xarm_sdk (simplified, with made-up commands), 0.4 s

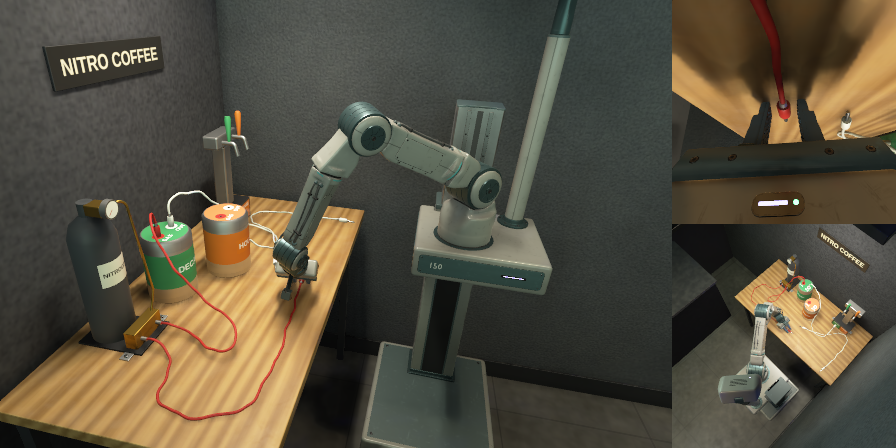R 178 -440 16, -63 -6 -77, 10 -100 0, 30. Base. Camera 1192 -129 738, -87 -19 -45, -23 97 4
arm.set_servo_cartesian([177.9, -440.4, 15.6, 179.9, 39.6, 5.7])
arm.set_gripper_position(233)
base.move(0.0, 0.0, 0.0)

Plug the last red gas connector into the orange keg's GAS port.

arm.set_servo_cartesian([176.9, -440.9, 14.5, 179.9, 39.6, 5.7])
arm.set_gripper_position(1)
